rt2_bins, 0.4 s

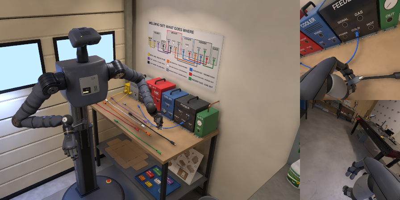R 289 -200 984, 16 11 -98, 86 -50 9, 23, tips 15 28 124, 24 66 125, 6 66 125, -10 40 66, -21 39 59. L 245 493 908, 16 -6 -99, 40 -91 12, 11, tips 15 -34 124, 23 -59 125, 6 -60 125, -10 -43 56, -22 -41 51. Base. Camera 1451 -596 1938, -70 57 -44, 62 78 3

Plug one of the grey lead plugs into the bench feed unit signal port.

0 128 128 128 128 128 128 193 128 128 128 128 128 128 128 128 128 128 128 128 128 128 128 120 138 136 113 121 183 255 128 128 128 128 128 128 128 128 128 128 128 128 128 128 128 128 128 128
